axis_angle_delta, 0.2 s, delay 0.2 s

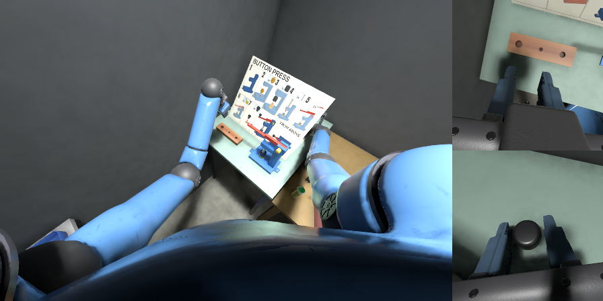R 651 -648 26, 74 -29 -61, -37 -93 0, 39. L 644 -87 241, 37 -20 -91, -76 -63 -18, 30. Base. Camera 97 -12 800, 50 -9 -86, -17 -99 0

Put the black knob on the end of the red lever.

right position: 0.1 0.1 0.2; gripper: 0.0
left position: 0.0 0.0 0.1; rotation: -0.70 0.13 0.71 0.7
base: 0.0 0.0 0.0
